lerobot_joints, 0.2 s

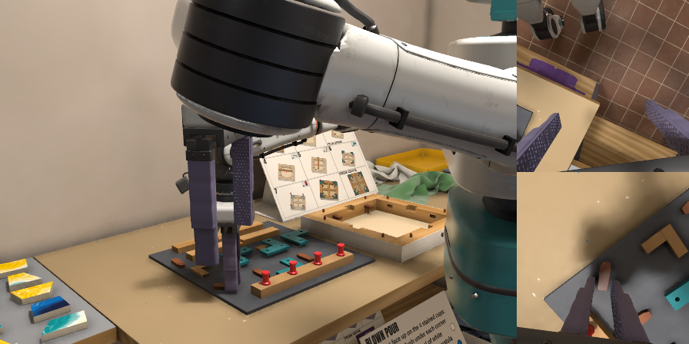R joints 80 33 -93 86 -98 81 45, 507 -167 25, -1 0 -100, 15 -99 0, 24. L joints 108 40 -89 109 107 -97 71, 405 151 241, 0 0 -100, 0 100 0, 128. Torso joints 355. Base. Camera 206 727 458, 26 -94 -23, -97 -26 -2
{"right_j1.pos": 80.0, "right_j2.pos": 33.1, "right_j3.pos": -92.7, "right_j4.pos": 85.9, "right_j5.pos": -97.7, "right_j6.pos": 81.5, "right_j7.pos": 44.7, "right_grip.pos": 19, "left_j1.pos": 108.0, "left_j2.pos": 39.9, "left_j3.pos": -89.2, "left_j4.pos": 109.4, "left_j5.pos": 107.2, "left_j6.pos": -96.9, "left_j7.pos": 70.6, "left_grip.pos": 100, "t1.pos": 355.2, "forward.pos": 0.0, "left.pos": 0.0, "turn_left.pos": 0.0}

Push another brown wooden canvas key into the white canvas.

{"right_j1.pos": 79.7, "right_j2.pos": 33.0, "right_j3.pos": -92.8, "right_j4.pos": 85.7, "right_j5.pos": -97.9, "right_j6.pos": 81.1, "right_j7.pos": 44.6, "right_grip.pos": 19, "left_j1.pos": 108.0, "left_j2.pos": 39.9, "left_j3.pos": -89.2, "left_j4.pos": 109.4, "left_j5.pos": 107.2, "left_j6.pos": -96.9, "left_j7.pos": 70.6, "left_grip.pos": 100, "t1.pos": 355.3, "forward.pos": -0.1, "left.pos": 0.1, "turn_left.pos": 0.0}
